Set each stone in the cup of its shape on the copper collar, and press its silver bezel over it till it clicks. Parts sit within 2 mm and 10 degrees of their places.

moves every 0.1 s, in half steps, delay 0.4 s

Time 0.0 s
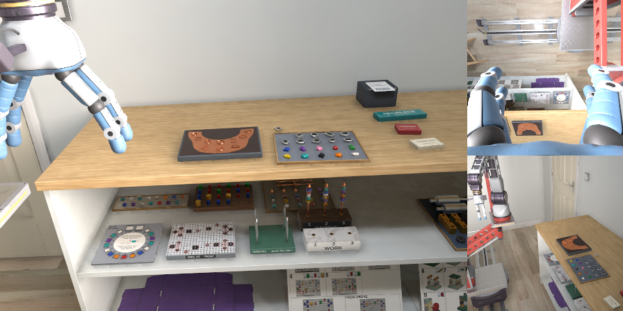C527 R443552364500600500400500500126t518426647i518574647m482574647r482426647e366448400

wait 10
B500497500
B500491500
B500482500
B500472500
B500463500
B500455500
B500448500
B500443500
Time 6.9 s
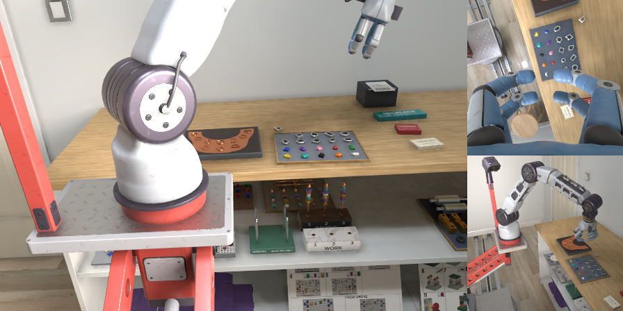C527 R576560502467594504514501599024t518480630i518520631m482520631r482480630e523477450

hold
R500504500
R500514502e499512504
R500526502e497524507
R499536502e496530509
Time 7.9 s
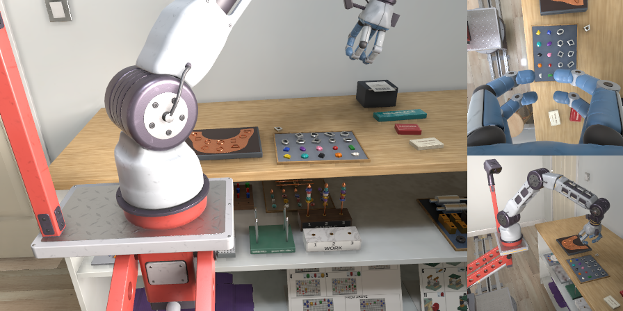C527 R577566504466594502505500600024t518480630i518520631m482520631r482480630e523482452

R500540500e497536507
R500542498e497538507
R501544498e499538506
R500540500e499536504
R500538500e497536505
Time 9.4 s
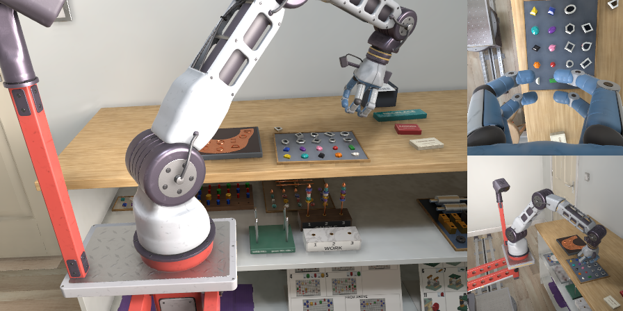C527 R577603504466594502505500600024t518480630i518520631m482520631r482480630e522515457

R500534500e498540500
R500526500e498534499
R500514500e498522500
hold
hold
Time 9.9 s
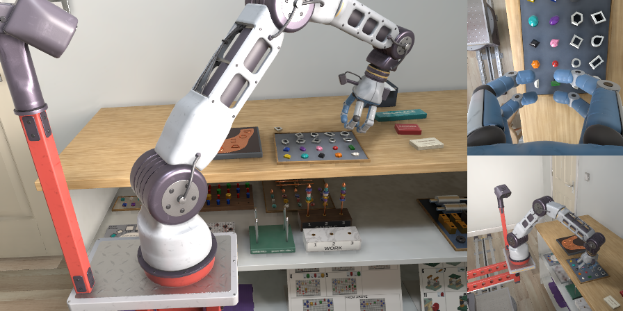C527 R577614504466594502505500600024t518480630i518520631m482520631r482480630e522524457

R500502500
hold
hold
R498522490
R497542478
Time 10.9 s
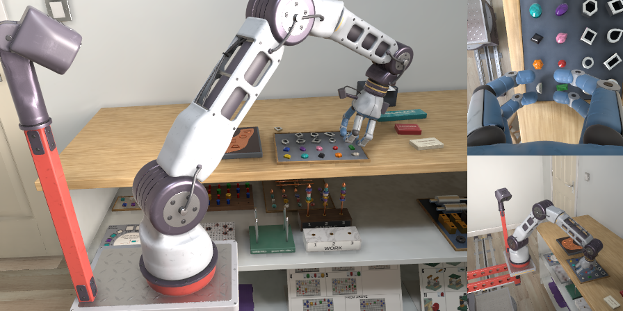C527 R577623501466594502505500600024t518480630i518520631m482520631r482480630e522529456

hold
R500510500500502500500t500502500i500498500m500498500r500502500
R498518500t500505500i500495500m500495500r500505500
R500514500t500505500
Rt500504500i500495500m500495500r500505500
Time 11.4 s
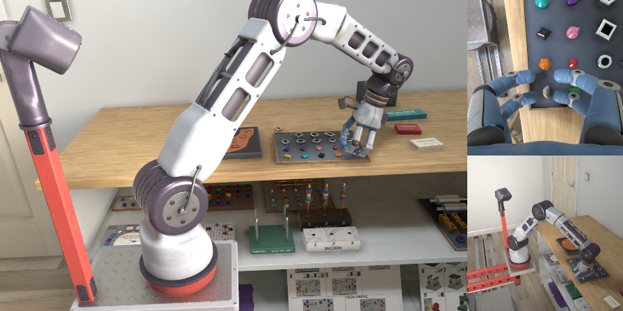C527 R576628498466594501506501600024t518480630i518520631m482520631r482480630e523530455

Rt500503500i500495500m500495500r500505500
Rt500503500i500495500m500495500r500505500
Rt500503500i500495500m500495500r500505500
Rt500503500i500495500m500495500r500505500
Rt500504500i500495500m500500499r500500499
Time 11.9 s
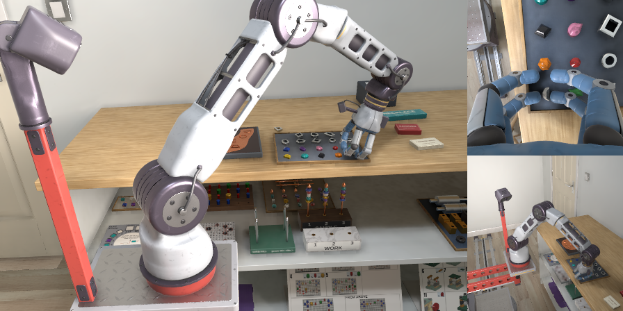C527 R576630498466594502507501600012t518486630i518514631m482514631r482487631e523530456

Rt500504500i500495500m500500499r500500499
Rt500504500
R498500500t500504500
R500496500t500500499i500498498m500498499r500502499
R500486500t500501498i500496497m500497498r500503498
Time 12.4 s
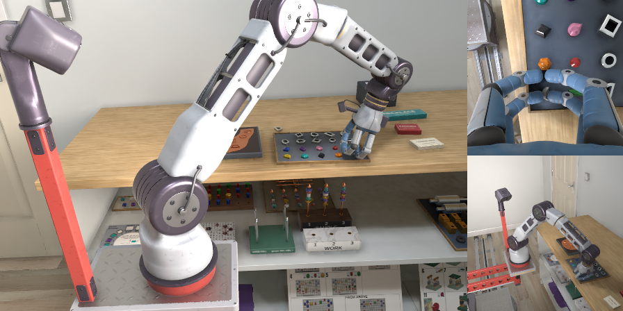C527 R576630498466594502507501600000t518491631i518506631m482511631r482489631e523530456

R497474503i500495497m500496498r500504498
R473464515t500502499r500504499
R445458529500498500500
R416460544
R398468555500496500500r500504498
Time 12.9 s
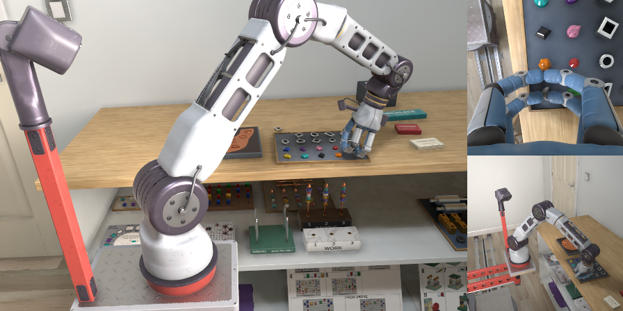C527 R576628498466594502507501600000t518492630i518505630m482511630r482489630e523530455

R390480558500496500500m500496499
R390494558
R390500558500498502500i500497499
R390500558500496500500m500496498
R388500559500496500500t500501499i500497498
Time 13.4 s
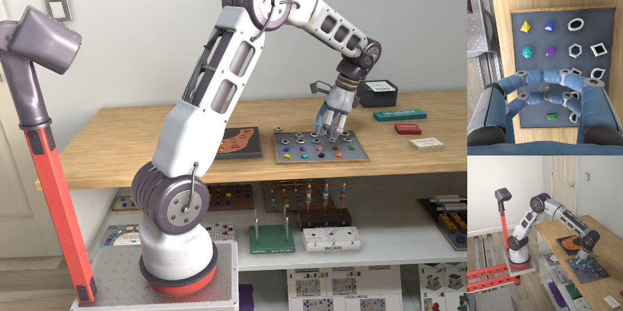C527 R556619509466594501505501600000t518492630i518505630m482511630r482489631e510522456

R390498558500496502500i500497498
R390500558
R392502556500498502500
R409514548
R429528539502498501500
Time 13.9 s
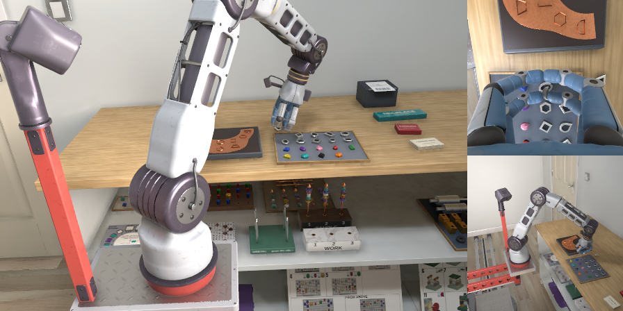C527 R526618526467594499502501600000t518492630i518505630m482511631r482489631e495517460

R456530525
R480524511
R495514503500500500500
hold
hold
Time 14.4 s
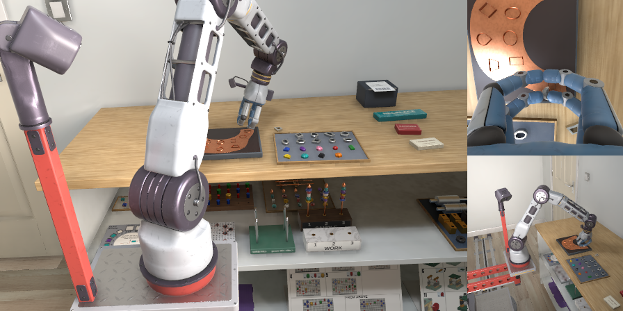C527 R501623540466594499499501600000t518492630i518505630m482511631r482489631e485517467

R501500506501498498500
R502502510
R501504506501498498500
R502504501i500498498
R500504500
R500506500
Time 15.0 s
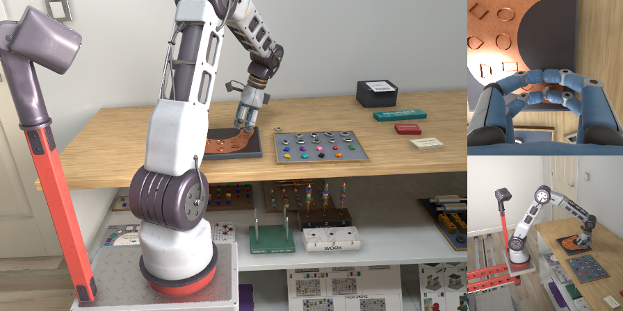C527 R500625541467594499498500600000t518492630i518505630m482511631r482489631e485518469

R500504500i500498499
hold
R500502500
hold
hold
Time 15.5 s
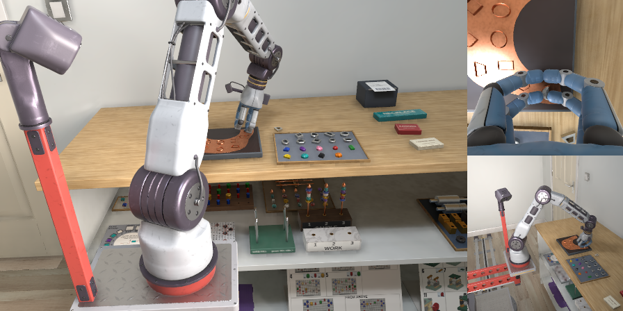C527 R501626542468595499498500600000t518492630i518505630m482511631r482489631e485518469

R500502500
R500504500t500497500i500503500m500500499r500500499
R500502500t500489501i500513500m500507499r500493499
R500498500t500485501i500519501m500512500r500488500
R500488500t500488501m500512501r500488501
R504478499i500509500
R527468494500502500500t500498500m500503500r500497500
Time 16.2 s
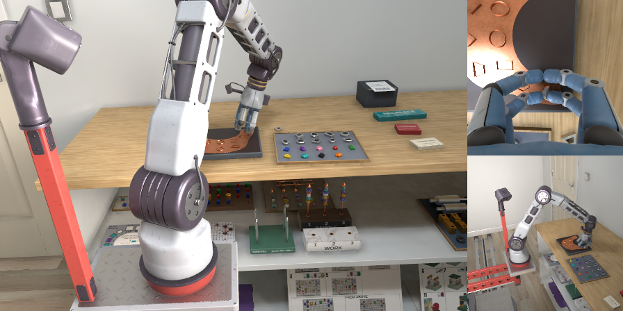C527 R501626542468595500498500600000t518490630i518506630m482511630r482489630e485518469

R555462487500506500500
R584472480500510502500t500501499
R602488478499510502500
R610498477498510500500
R609500475500512500500
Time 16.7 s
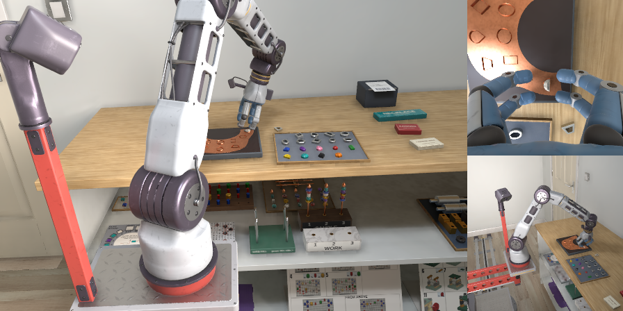C527 R505621541468595500499500600032t518476631i518524631m482523631r482477631e485517468

R611502474500512500500
R611502474500512500500
R611502474500512500500
R609502475500510498500i500499500
R610514477500510498500
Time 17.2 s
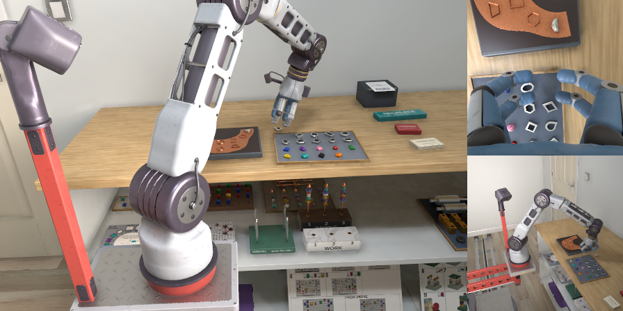C527 R533618534466594503510500600031t518477630i518524630m482523631r482477631e497520466

R608526477500512500500
R592534479500510500500
R572534483500508500500
R545528492
R521522495
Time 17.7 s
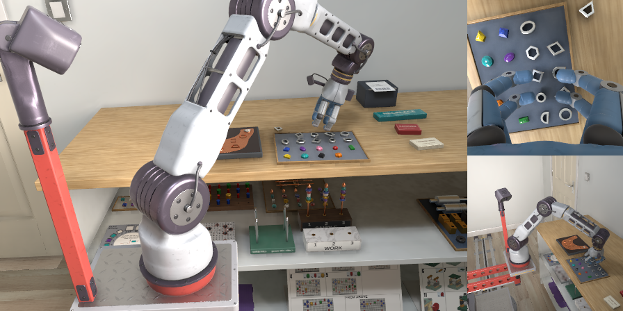C527 R563620526467594507520500598031t518477630i518523630m482523631r482477631e513528465

hold
hold
R500500500
hold
R500502502t500501500i500499500m500498500r500502500
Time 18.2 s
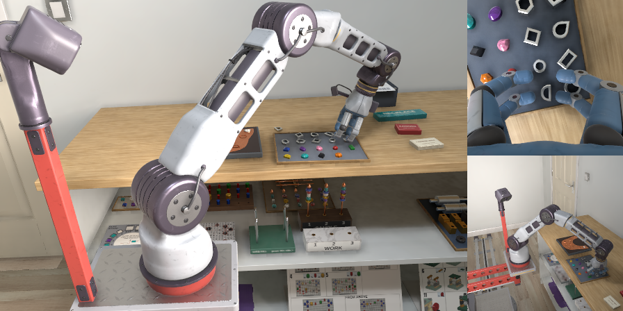C527 R577628523467594508525500597030t518477630i518523630m482523631r482477631e525537466

R502510501t500505500i500495500m500495500r500505500
R504516501t500508500i500492500m500491500r500509500
R502512500t500510500i500489500m500489500r500511500
Rt500508500i500495500m500495500r500505500
Rt500502500i500495500m500495500r500505500
R500500500t500501500i500497500m500500499r500500499
Rt500502500i500497500
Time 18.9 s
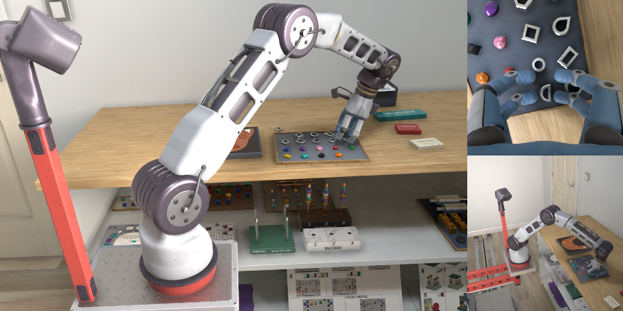C527 R578630523467594508525500597022t518481630i518519630m482519631r482481631e526538467

Rt500499500i500498499m500496498r500504498
Rt500500498i500497497m500493497r500507497
R500498500
R500488500t500502499i500496498m500492497r500508497
R496474501t500502499i500496499m500491496r500509496
